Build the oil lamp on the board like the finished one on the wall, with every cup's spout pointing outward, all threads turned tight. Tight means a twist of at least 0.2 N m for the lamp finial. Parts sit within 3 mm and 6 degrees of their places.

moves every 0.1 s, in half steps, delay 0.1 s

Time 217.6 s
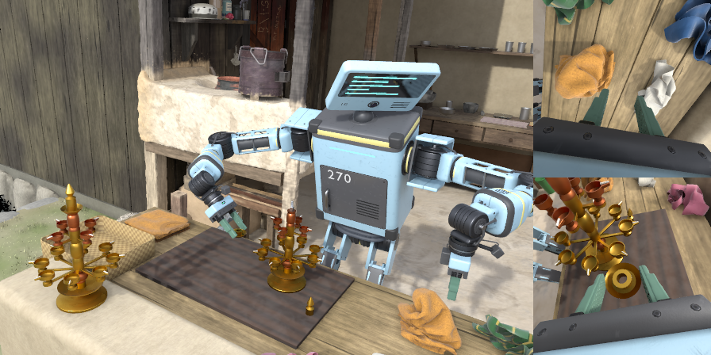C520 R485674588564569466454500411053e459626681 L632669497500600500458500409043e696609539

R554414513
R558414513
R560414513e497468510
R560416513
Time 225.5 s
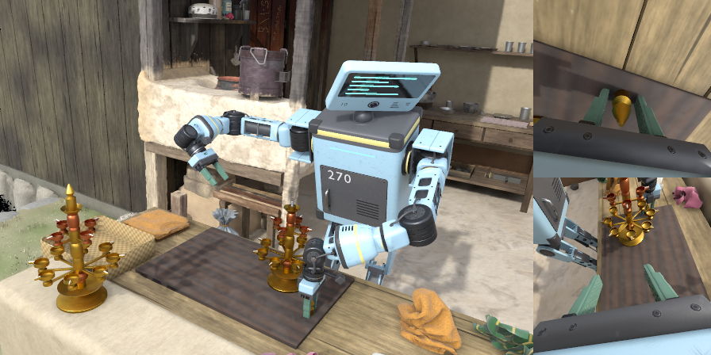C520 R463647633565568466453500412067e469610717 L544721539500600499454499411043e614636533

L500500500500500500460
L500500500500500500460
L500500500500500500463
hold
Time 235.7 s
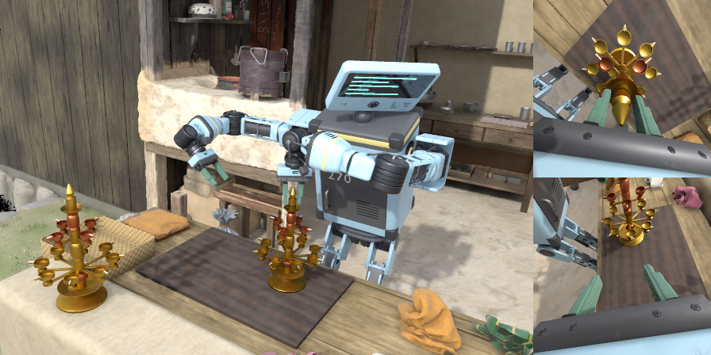C520 R463647633565568466453500412067e469610717 L527645583500600499401500484036e591602543

L500500502500392500500e500486502
L500500500500392500500
L500498500500392500500
L502500500500392500500
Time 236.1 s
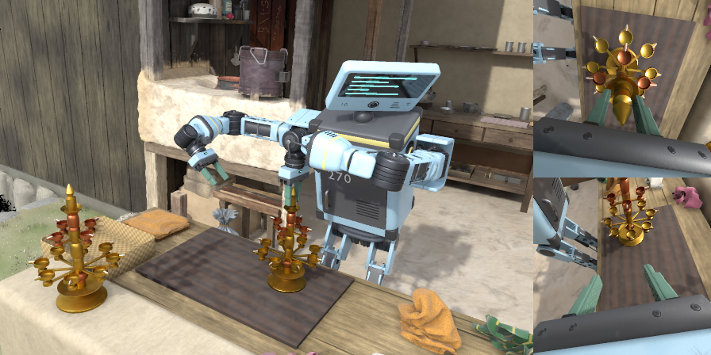C520 R463647633565568466453500412067e469610717 L527645583500600499445499417036e592600544

L500500500500392500500e502488500
L500500500500392500500
L500500500500392500500
L500500500500392500500e502486502
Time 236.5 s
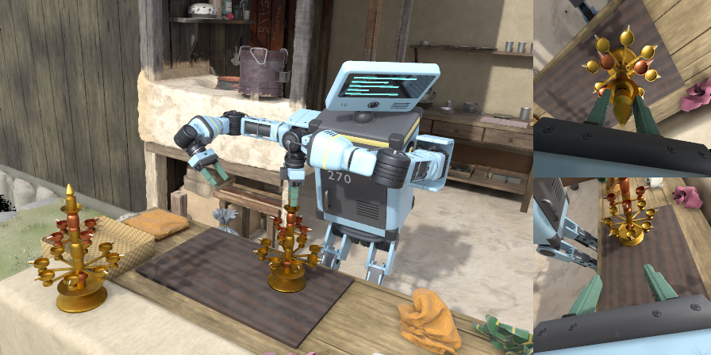C520 R463647633565568466453500412067e469610717 L527645583500600500524500403036e592598544

L500500500500392500500
L500500500500392500500
L500502500500392500500e504484501
L500500500500392500500
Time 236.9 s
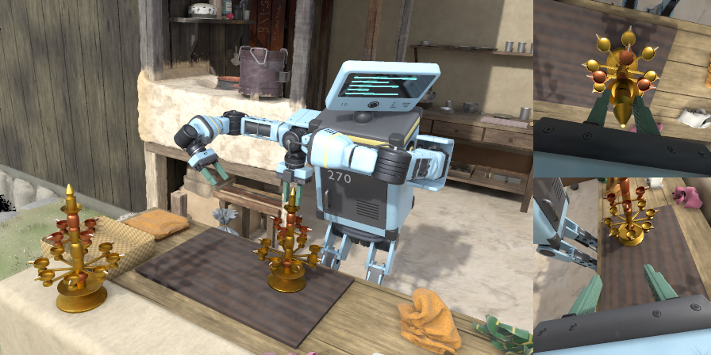C520 R463647633565568466453500412067e469610717 L527645583500600500587500451036e592595544

L500498500500394500464
L500502500500406500500
L500500500500428500500e504484501
L500500500500486502500
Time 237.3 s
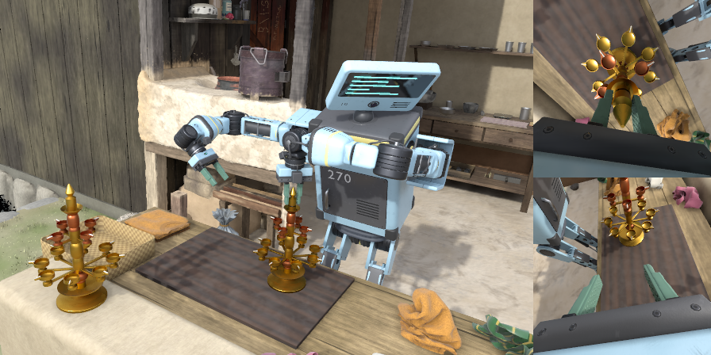C520 R463647633565568466453500412067e469610717 L527645583500600500596500526026e593592544

L500500500500548500500
L500500500500586500500
L500500500500602502500
L498500500500606500500e498512498
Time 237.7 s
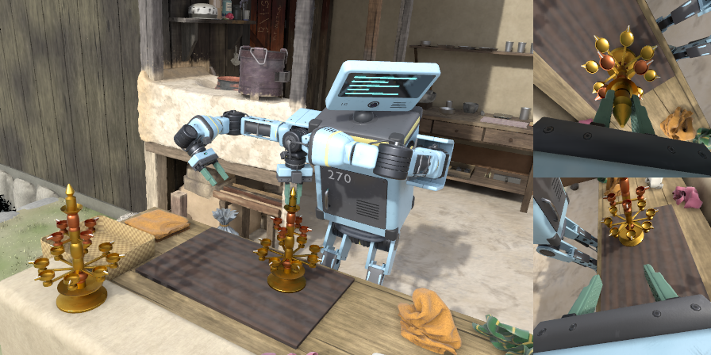C520 R463647633565568466453500412067e469610717 L527645583500600500600500504026e593593544

L498500500500606500500
L498500500502606502500
L498500500502608500500
L498500500500608500500e500508500
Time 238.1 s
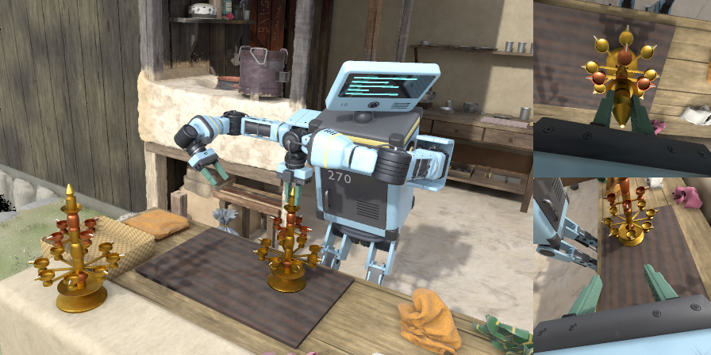C520 R463647633564568466453500412067e469610717 L527645583500600500572500431026e592596544

L498500500500606502500
L498500500502606500500
L498500500502608500500
L498500500502608500500e500506498
